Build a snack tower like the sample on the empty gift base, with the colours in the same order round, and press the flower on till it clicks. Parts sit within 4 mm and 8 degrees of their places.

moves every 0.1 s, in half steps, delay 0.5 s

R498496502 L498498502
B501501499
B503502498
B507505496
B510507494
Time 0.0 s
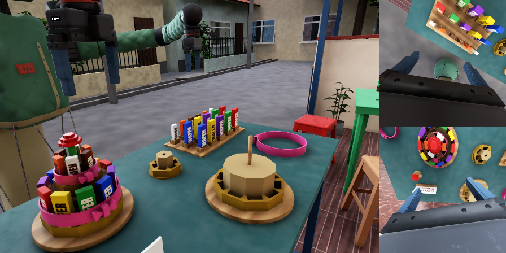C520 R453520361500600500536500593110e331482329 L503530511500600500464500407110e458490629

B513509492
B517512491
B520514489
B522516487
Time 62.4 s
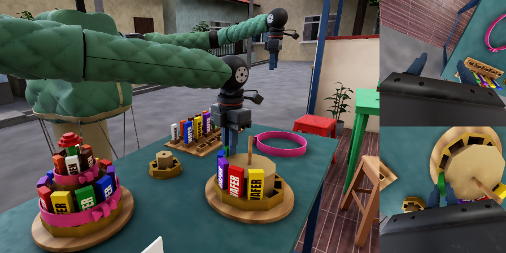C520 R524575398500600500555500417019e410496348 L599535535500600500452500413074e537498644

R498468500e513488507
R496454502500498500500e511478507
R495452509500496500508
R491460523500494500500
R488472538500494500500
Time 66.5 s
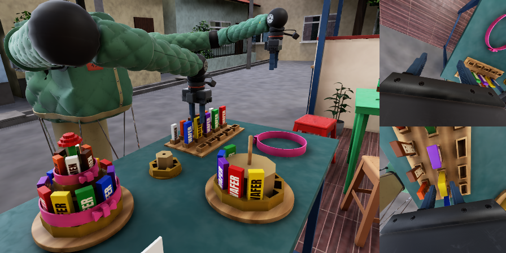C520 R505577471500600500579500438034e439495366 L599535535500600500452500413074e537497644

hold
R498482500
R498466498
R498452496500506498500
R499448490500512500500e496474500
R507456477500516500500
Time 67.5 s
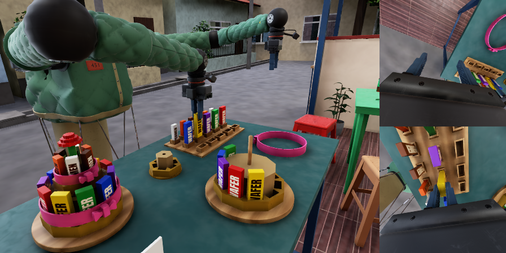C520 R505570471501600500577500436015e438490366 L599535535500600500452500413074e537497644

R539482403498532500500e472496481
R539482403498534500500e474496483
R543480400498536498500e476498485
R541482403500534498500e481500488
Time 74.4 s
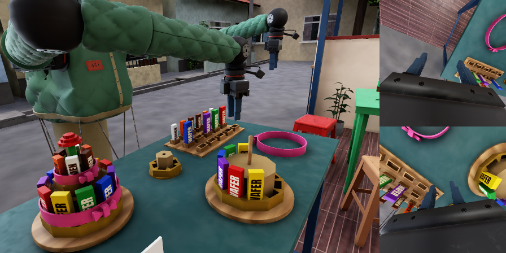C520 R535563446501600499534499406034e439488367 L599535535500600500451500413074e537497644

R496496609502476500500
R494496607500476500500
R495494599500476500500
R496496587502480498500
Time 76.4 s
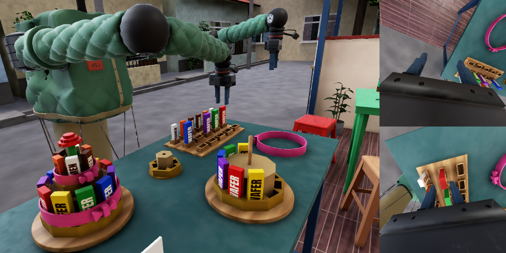C520 R535570509500600500578500437034e470493402 L599535535500600500452500413074e537497644

hold
R498496500502500500478
hold
R498498498
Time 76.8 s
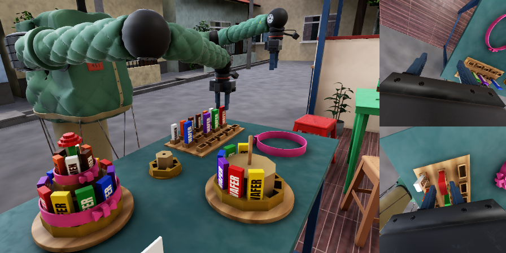C520 R535576509500600500578500437034e470496403 L599535535500600500452500413074e537497644

hold
hold
R496498500500500500495
hold
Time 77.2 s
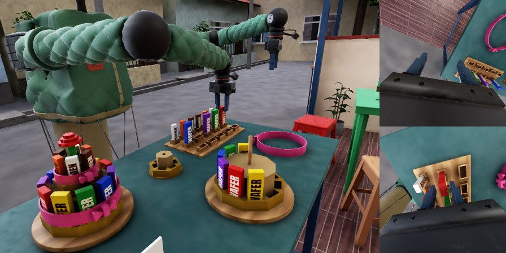C520 R535576509500600500578500437034e470496402 L599535535500600500452500413074e537497644

hold
R498484500
R498466500
R498446498
R496430498500502500500
R498416496500508500500
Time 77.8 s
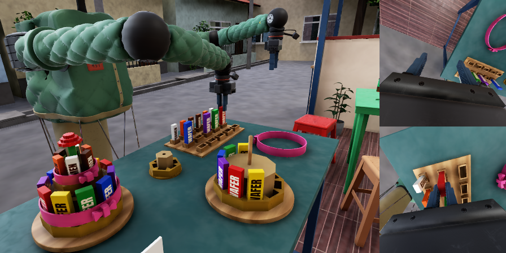C520 R535576509500600500578500437015e470496402 L599535535500600500452500413074e537497644

R497412492498516500500
R500420480498524500500
R502436464500528500500
R504452443500530500500
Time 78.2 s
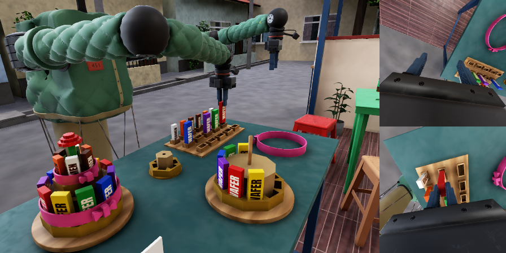C520 R535566509500600501577500437015e469491402 L599535535500600500452500413074e537497644

R506468427500532500500
R508482411500534500500
R509490398500534500500
R508492392500534500500e460502448
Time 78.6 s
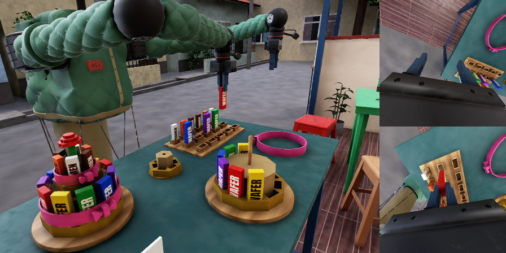C520 R535550505500600500566500425015e466482399 L599535535500600500451500413074e537497644

R508492392500534500500e460500452
R508494394498534500500
R508494394498534500500
R510492394500534500500
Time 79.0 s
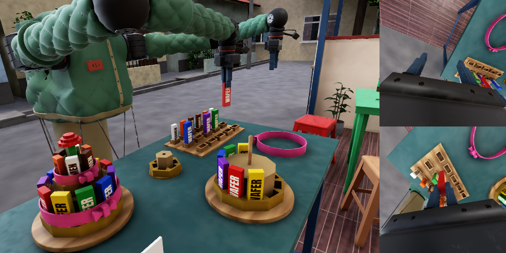C520 R537546487500600500546500411015e458479388 L599535535500600500452500413074e537497644

R510492392500536500500
R508494392498536500500
R508492390498536498500
R510492392500534498500
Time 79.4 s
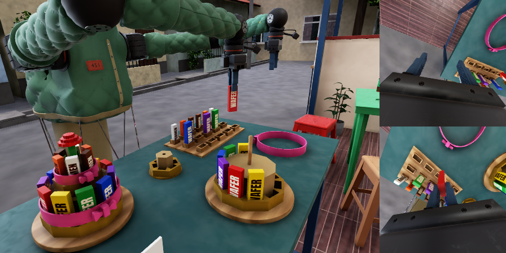C520 R539545464500600500522500402015e448478377 L599535535500600500452500413074e537497644

R510492394500534500500
R508494394500534500500e478504482
R508494396498534500500
R507496403498532498500
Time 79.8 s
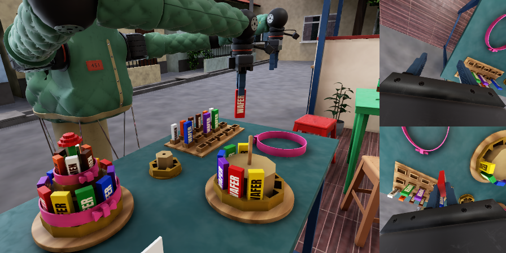C520 R542545441500600500496500400015e438478368 L599535535500600500452500413074e537497644

R506502411500532498500
R506516425500532500500
R503530441500530500500
R502546462498528500500
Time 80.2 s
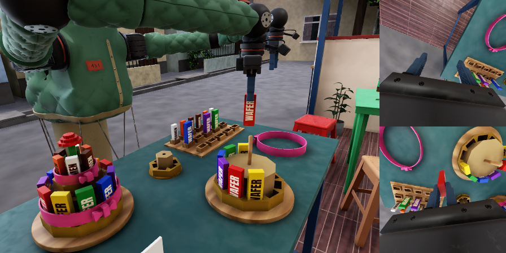C520 R544544418500600500471500404015e430478362 L599535535500600500452500413074e537498644

R499554476498526498500
R499552490500518498500
R498542496500508500500
R496538496500502500500
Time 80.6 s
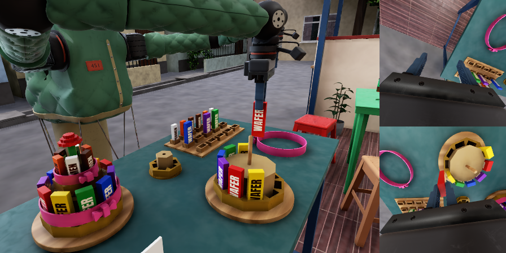C520 R546548402500600500449500414015e426481359 L599535535500600500452500413074e537498644

R494536497
R494528497
R496518498
R496508500
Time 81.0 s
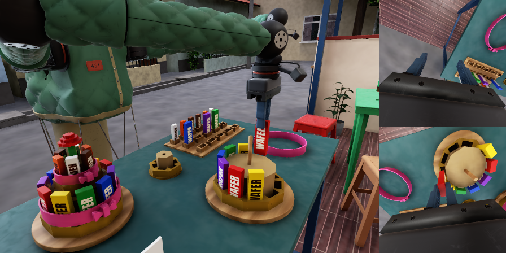C520 R546559398500600499438499421015e427486358 L599535535500600500452500413074e537498644

hold
hold
R498496498
hold
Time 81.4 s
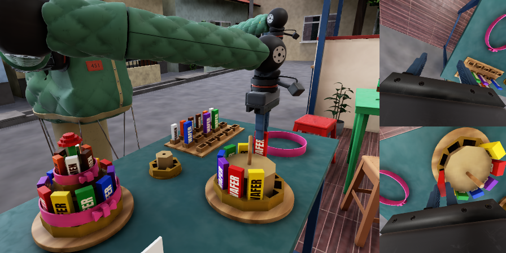C520 R546565398500600499438500422015e426490358 L599535535500600500452500413074e537498644

hold
hold
hold
R498500500
R498502498500502500500
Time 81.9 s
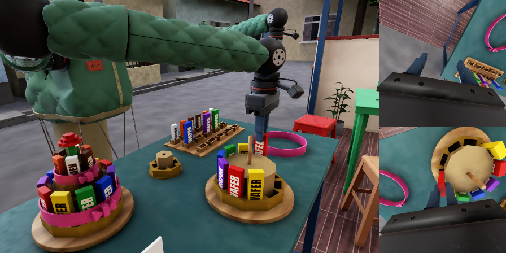C520 R546566398500600499438500422015e427490358 L599535535500600500452500413074e537498644

R498506498
R498508498
R496508498
R496506498e515510508
R498506500e517510510
R498508500e517512510
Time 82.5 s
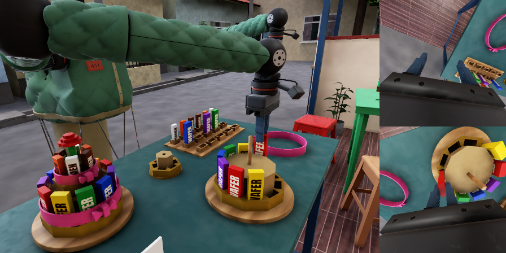C520 R546567397500600499437499422015e427490358 L599535535500600500452500413074e537498644

R498508500e517514510
R498506500
R496508500
R496508498
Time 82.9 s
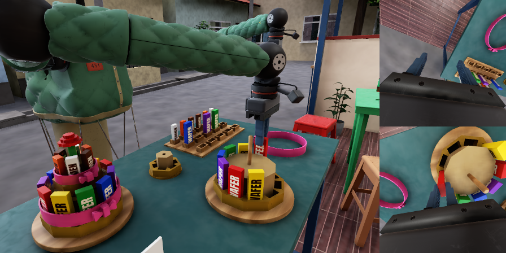C520 R546569397500600500437500422015e427491358 L599535535500600500452500413074e537497644

R496508498
R498508500
R498508500
R498508500
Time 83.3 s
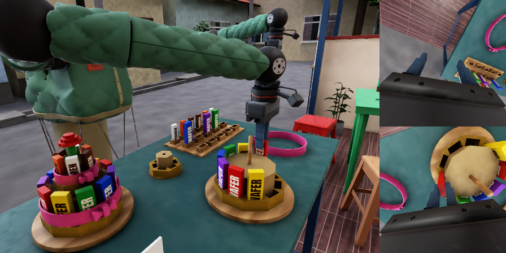C520 R546571397500600499437499422015e427492358 L599535535500600500452500413074e537497644

R496506500
hold
R496496500
hold
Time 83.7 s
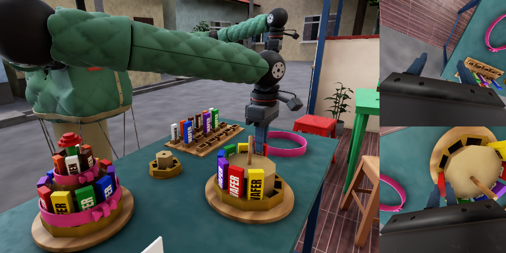C520 R546574397500600499437499422015e428493358 L599535535500600500452500413074e537497644

hold
hold
hold
hold
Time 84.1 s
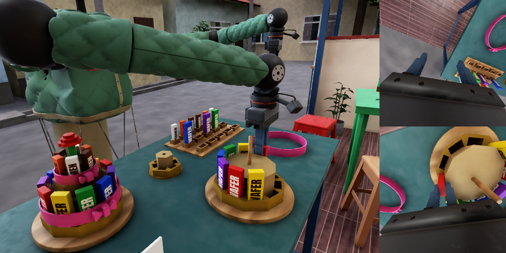C520 R546575397500600499437499422015e428494358 L599535535500600500452500413074e537497644

R498498498500500500511
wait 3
R496494500
R496480500
R496466500500498498500
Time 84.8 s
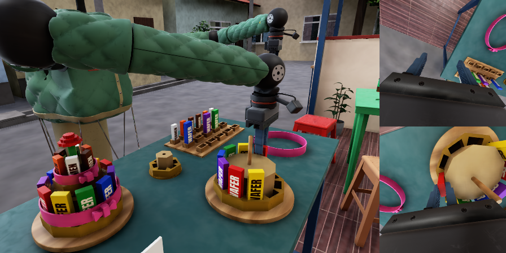C520 R546575397500600499437499422015e428494358 L599535535500600500452500413074e537497644

R496454502500492500500
R493452509500484500508
R491460523500478500500
R484476536500474500500
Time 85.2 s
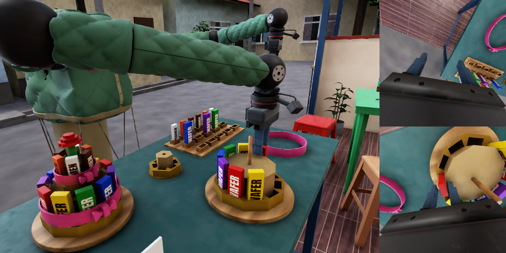C520 R546575397500600499437499422026e428493358 L599535535500600500452500413074e537497644

R476486555500470500500
R471492568502466500500
R470494574502464500500
R470496576500464500500
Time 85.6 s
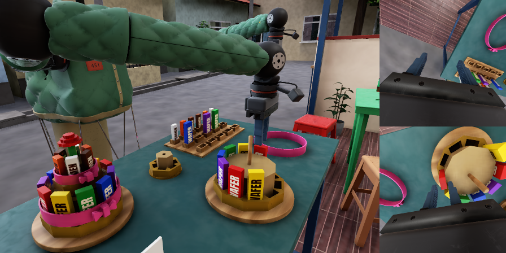C520 R546566399500600499444500417026e427489358 L599535535500600500452500413074e537497644

R469496578500464500500
R469496578500464502500e524498517
R469496578502464502500
R469494578502464500500
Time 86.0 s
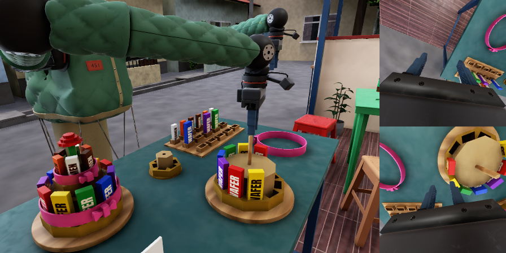C520 R541564411500600500464500407034e427488358 L599535535500600500452500413074e537497644

R468494576500464500500
R468496576500464500500
R469496578502464500500
R468496576502464500500
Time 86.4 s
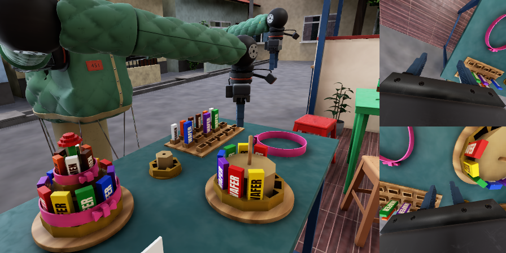C520 R535563428500600500491500400034e430487360 L599535535500600500452500413074e537498644

R470496574500464500500
R470496574500464500500
R468494576500464500500e540502534
R468494576502466500500e536502530
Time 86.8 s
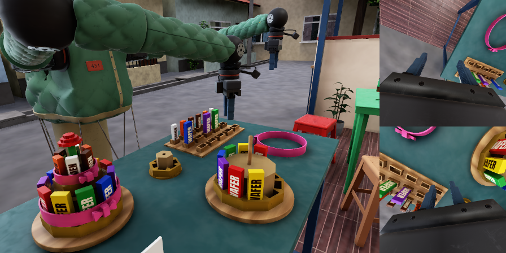C520 R529563444500600500518500402034e434487364 L599535535500600500451500413074e537498644

R470496574502466500500
R470498572500466500500
R475498563500468500500
R480504551500472500500
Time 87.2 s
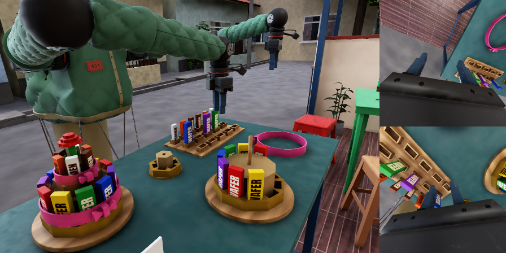C520 R523563461500600500544500410034e440486369 L599535535500600500452500413074e537497644

R484516534502476500500
R488524519502478500500
R493524509500486500500
R496516504500492500500
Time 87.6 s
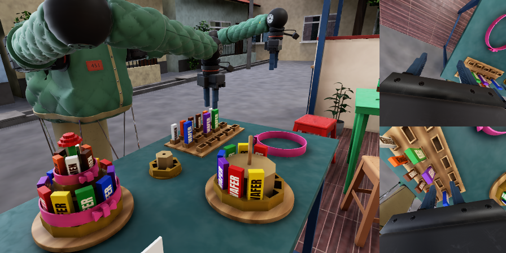C520 R517562477500600500565500424034e447486375 L599535535500600500451500413074e537497644

R498506500
hold
hold
R496498500
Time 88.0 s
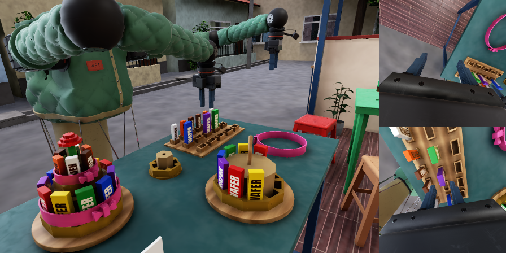C520 R515566483500600501577500436034e450489377 L599535535500600500451500413074e537497644

R496508500
R498520500
R498528500
R498530500
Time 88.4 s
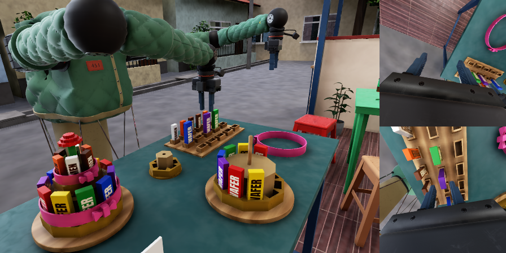C520 R515568484500600500578500438034e450490377 L599535535500600500452500413074e537497644

R496524500498500500500
R496514500
R498504500
hold
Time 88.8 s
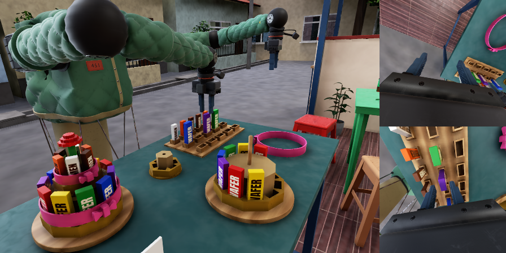C520 R515572484500600501578500438034e451493377 L599535535500600500452500413074e537497644

hold
R496496500500500500478
R496498500
hold
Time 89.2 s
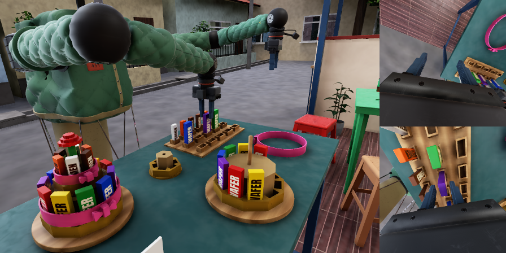C520 R515576484500600500578500438034e452495378 L599535535500600500451500413074e537497644

R498498498500500500494
hold
hold
hold
hold
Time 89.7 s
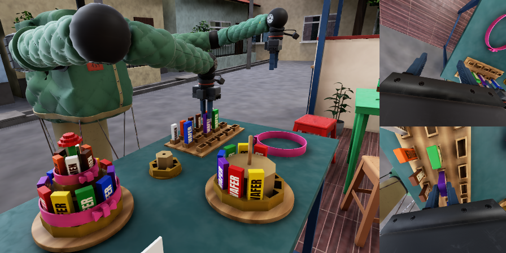C520 R515576484499600500578500438015e452495378 L599535535500600500452500413074e537497644

R496484500
R496468500e502484504
R498452496500496498500e498478500
R501446492500492500500e496476498
R506454479502490500500
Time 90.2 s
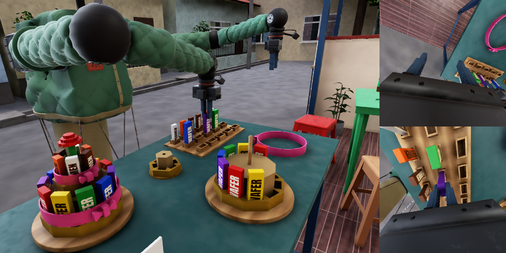C520 R515576484499600500578500438015e451495378 L599535535500600500452500413074e537497644

R514462464502488500500
R520472443500484500500
R526476427500482500500
R532476414500480500500
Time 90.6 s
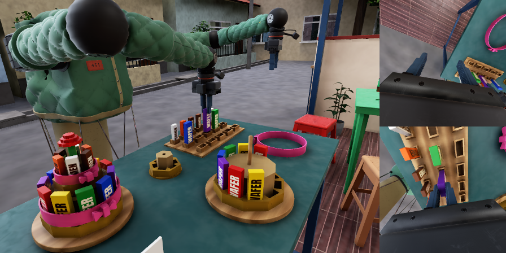C520 R515568483500600500580500440015e450489377 L599535535500600500452500413074e537497644

R534474408500478500500
R536472407498478498500
R535472403498478498500
R535472403500476500500e478498482
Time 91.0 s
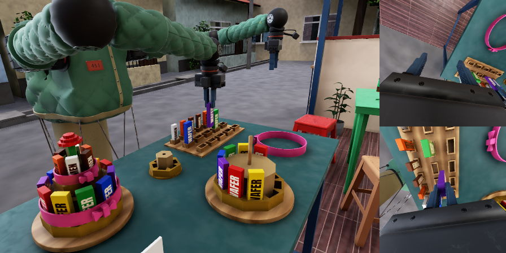C520 R519562472500600500586501449015e444487372 L599535535500600500451500413074e537497644

R536474405500478500500
R536472405500478498500
R535472403500476498500
R536474405498478500500
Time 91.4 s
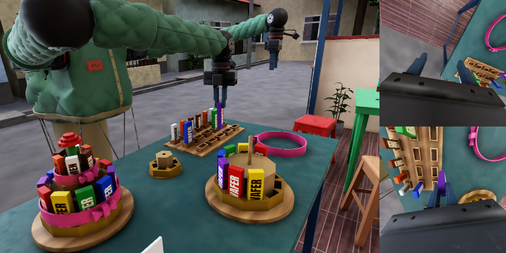C520 R528557452500600500593500464015e436487365 L599535535500600500452500413074e537497644

R537472405498478500500
R536472407500478498500
R534472408500478498500
R534474410500478500500e509498507
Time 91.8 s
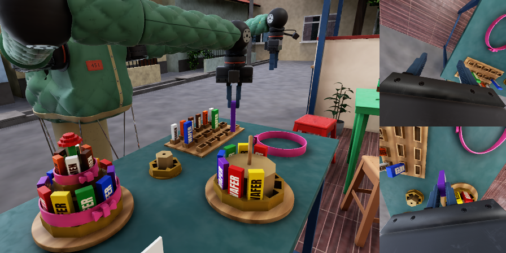C520 R536552431500600501598500481015e430486361 L599535535500600500452500413074e537497644

R532476412498478500500e515500510
R527486422498480498500e517508510
R523500433500480498500
R518516446500480498500
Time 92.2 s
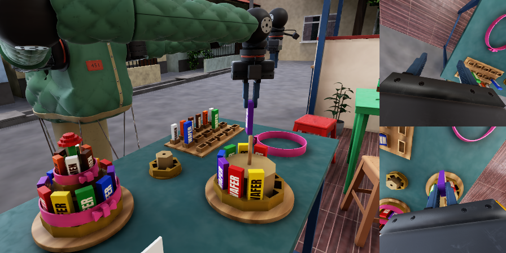C520 R544547411500600500600500497015e428486359 L599535535500600500452500413074e537497644

R512532462498482500500
R507548477498484500500
R503556490500486500500
R499554494
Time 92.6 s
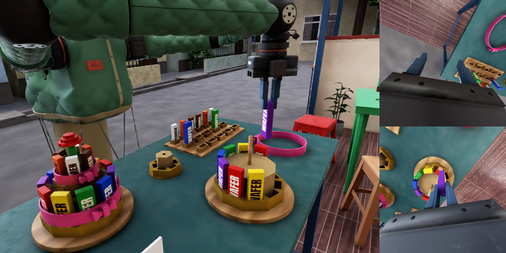C520 R551544394500600500599500513015e428486359 L599535535500600500452500413074e537498644

R496542498
R494538501500500498500
R494534501
R494526499
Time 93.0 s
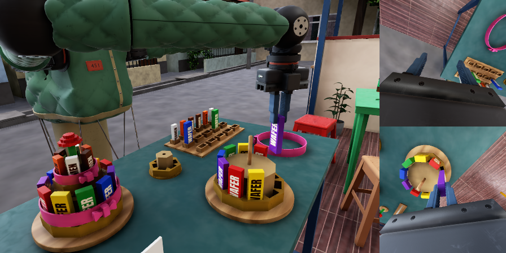C520 R553554388499600500597501525015e429491359 L599535535500600500452500413074e537497644

R494516499
R496508498
hold
hold
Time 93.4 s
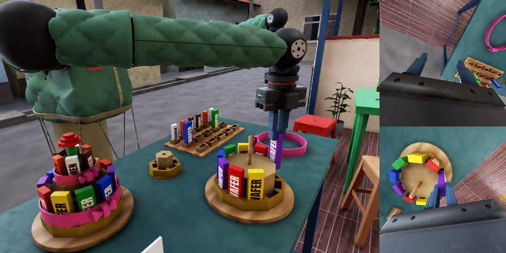C520 R553563388500600500596500527015e429496359 L599535535500600500451500413074e537497644

R496496500
hold
hold
hold
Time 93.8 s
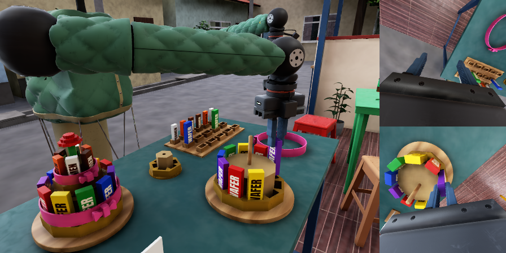C520 R553566388500600500596500526015e429498358 L599535535500600500452500413074e537497644

hold
R496498498
R496502498500498500500
R496506498
R496508498
R496506498
R496506498
R498508500
R498508500
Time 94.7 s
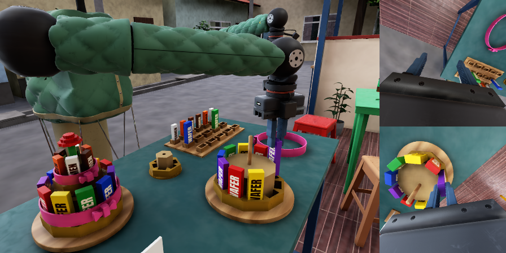C520 R552567388500600500596500527015e429498358 L599535535500600500452500413074e537497644

R498508500
R496508498
R496508500
R498506500
